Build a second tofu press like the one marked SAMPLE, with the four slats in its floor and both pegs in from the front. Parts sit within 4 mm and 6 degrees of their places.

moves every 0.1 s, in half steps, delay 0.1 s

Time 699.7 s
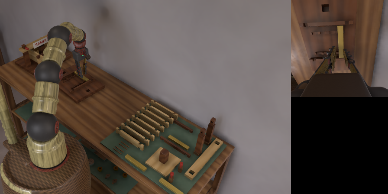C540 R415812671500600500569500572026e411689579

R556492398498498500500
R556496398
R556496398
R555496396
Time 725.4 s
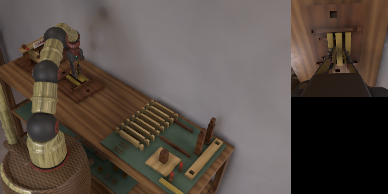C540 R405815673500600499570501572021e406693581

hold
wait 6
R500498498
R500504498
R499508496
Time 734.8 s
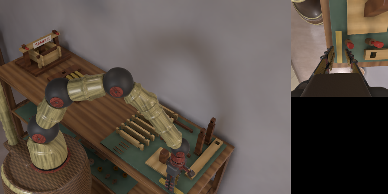C540 R550823474499600501564500577038e484672477

hold
hold
R498496498500500500476
R498496498
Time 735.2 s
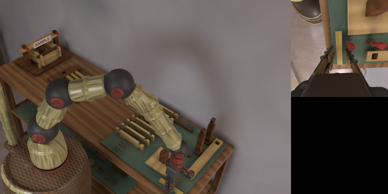C540 R550825474500600501564500577038e485673477

hold
hold
hold
hold
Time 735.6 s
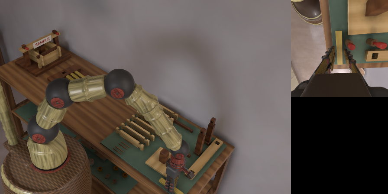C540 R550825473500600501564500577028e485673477

hold
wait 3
R498496500500500500490
hold
hold
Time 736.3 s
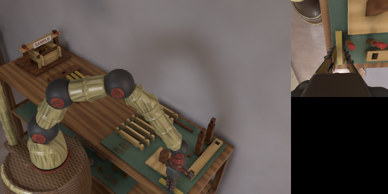C540 R550825473500600501564500577021e485673477

Re510496503
hold
hold
hold
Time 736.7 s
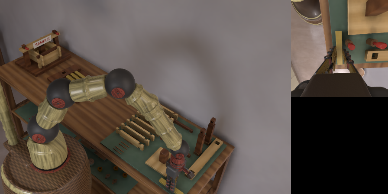C540 R550825473500600501564500577021e486673477

R493468493
R482440486
R456438471
R429458465
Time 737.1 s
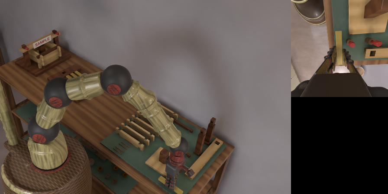C540 R548817472500600501564499577021e482668477

R417478500500500500500
R420488549
R424494580
R429494590
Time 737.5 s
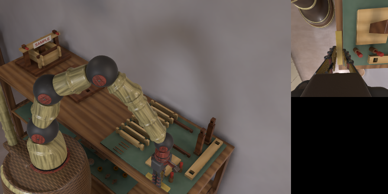C540 R531813475501600500564499577021e471660478

R431496589500502502500
R432496587
R432496587e475482543
R433494589
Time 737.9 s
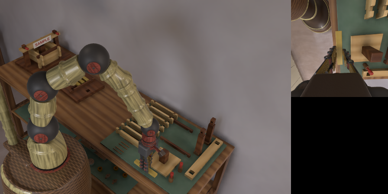C540 R517813494500600499565501576021e463655488

R433494589
R431496589502502502500
R431496589
R433496591
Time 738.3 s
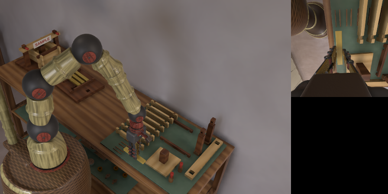C540 R502812513501600499565501576021e455652497

R433496591
R433494589504502501500
R431496589
R433496589
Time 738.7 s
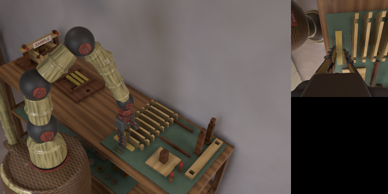C540 R488812533501600499566500575021e448650507

R433496589
R433494589502502502500
R433494589
R433496591
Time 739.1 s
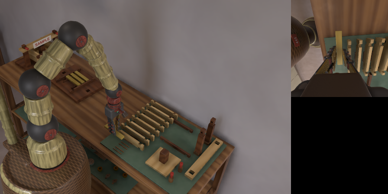C540 R474812552501600499567500575021e440650516

R435496591
R435496589
R435494589
R433494589502502502500
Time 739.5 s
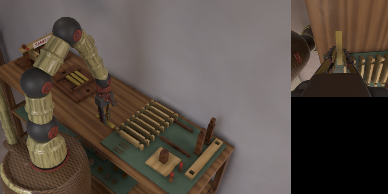C540 R460811571501600499567500575021e433651526

R433496589
R435496589
R435496589
R435494589502502504500
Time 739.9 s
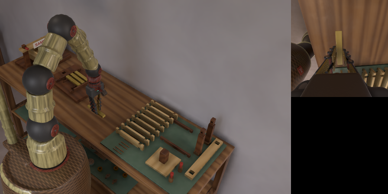C540 R445811590502600499567500574021e426654535

R435494589
R435494589
R435496589
R435496589
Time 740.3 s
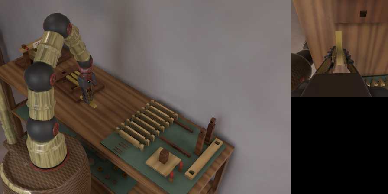C540 R431811610501600499568500573021e419658545

R435494589502502502500
R434494587
R435494589
R435494589
